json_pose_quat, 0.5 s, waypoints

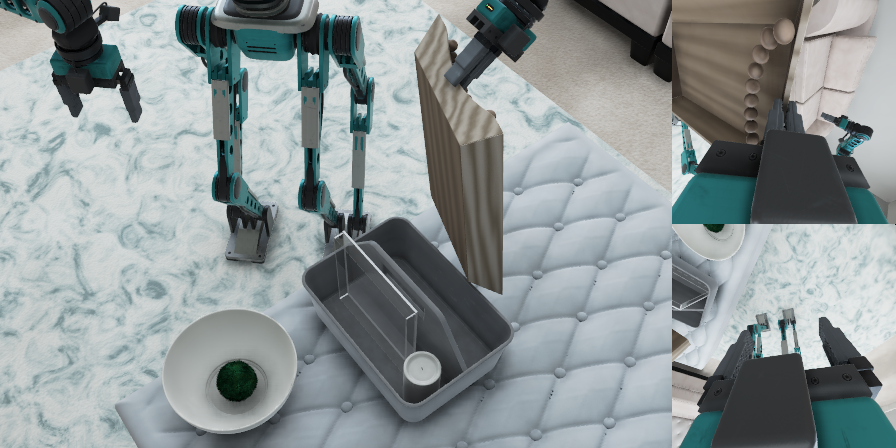R 444 -155 498, 0 0 -100, 0 -100 0, 94. L 380 416 566, 50 -60 -63, 27 -58 77, 8. Camera 1312 432 1430, -58 -14 -80, -17 98 -5
{"right": {"position": [0.444, -0.155, 0.498], "rotation": [0.000, 1.000, 0.000, 0.000], "gripper": 0.094}, "left": {"position": [0.380, 0.416, 0.566], "rotation": [0.392, 0.870, 0.237, 0.181], "gripper": 0.008}}

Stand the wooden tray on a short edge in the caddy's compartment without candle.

{"right": {"position": [0.444, -0.155, 0.499]}, "left": {"position": [0.496, 0.377, 0.587], "rotation": [0.344, 0.821, 0.385, 0.245], "gripper": 0.000}}
